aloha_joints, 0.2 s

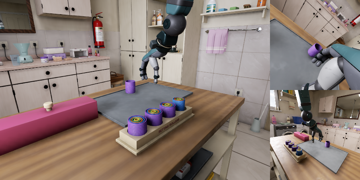R joints 9 56 109 -21 0, 602 -70 111, 0 0 -100, 99 -15 0, 60, tips 15 10 124, 24 84 125, 7 85 125. Torso joints 808. Camera 138 417 274, 72 -62 -30, -66 -75 -2
[0.156, 0.973, 1.897, -0.374, -0.003, 0.62, 0.015, 0.010, 0.124, 0.024, 0.084, 0.125, 0.007, 0.085, 0.125, 0.808]

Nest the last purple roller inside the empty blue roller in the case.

[0.153, 1.042, 1.695, -0.246, -0.001, 0.62, 0.015, 0.009, 0.124, 0.024, 0.084, 0.125, 0.007, 0.085, 0.125, 0.808]
